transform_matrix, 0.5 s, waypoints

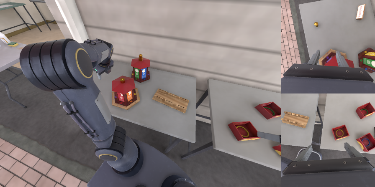R 408 -327 279, 46 21 -86, 41 -91 0, 110. L 334 528 228, 2 40 -92, 100 -5 0, 54. Camera 35 42 674, 53 34 -78, 55 -84 0
right matrix: 0.788 0.411 0.458 0.408 0.355 -0.912 0.206 -0.327 0.502 0.000 -0.865 0.279; gripper: 0.110
left matrix: 0.050 0.998 0.023 0.334 0.916 -0.055 0.398 0.528 0.398 0.001 -0.917 0.228; gripper: 0.054

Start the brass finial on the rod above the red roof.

right matrix: 0.788 0.411 0.458 0.409 0.356 -0.912 0.205 -0.327 0.502 0.001 -0.865 0.279
left matrix: -0.439 0.897 -0.056 0.267 0.889 0.442 0.116 0.688 0.129 0.001 -0.992 0.146
